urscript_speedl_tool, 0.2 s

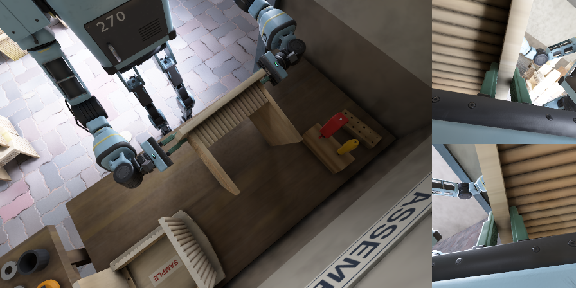R -158 672 267, 78 0 62, 59 31 -74, 20. L 88 668 463, -78 1 -63, -60 -32 74, 20. Base. Camera 880, -6 94 33, 100 6 0

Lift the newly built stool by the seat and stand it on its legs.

speedl(in_tool([0.117, -0.019, 0.000, 0.00, 0.01, 0.63]), a=5) # right
rq_move(255) # right
speedl(in_tool([0.119, 0.024, 0.004, 0.02, 0.05, -0.62]), a=5) # left
rq_move(254) # left
set_base([0.000, 0.000, 0.00])
